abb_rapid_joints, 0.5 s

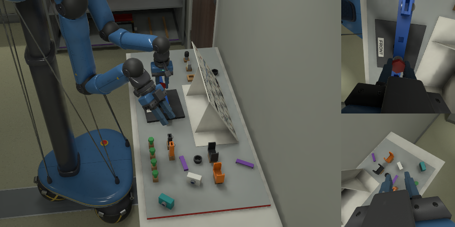R joints 43 -4 138 0 -91 0, 393 -502 299, 50 -47 -73, -68 -73 0, 33. L joints -46 20 87 0 -107 136, 416 -128 144, 0 0 -100, 100 -1 0, 30. Torso joints 751. Base. Camera 257 -1551 1348, 10 71 -70, 99 -13 0
T_ROB_R: MoveAbsJ [43.2,-3.9,137.8,0.2,-90.8,0.0], vmax, fine, tool0;
T_ROB_R: g_MoveTo 33.2;
T_ROB_L: MoveAbsJ [-46.3,20.4,87.4,-0.4,-107.4,135.7], vmax, fine, tool0;
T_ROB_L: g_MoveTo 30.0;
Set_torso [750.6];
Set_base [0.0,0.0,0.0];

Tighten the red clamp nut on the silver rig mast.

T_ROB_L: MoveAbsJ [-46.4,20.6,87.1,-0.6,-107.5,77.0], vmax, fine, tool0;
T_ROB_L: g_MoveTo 19.0;
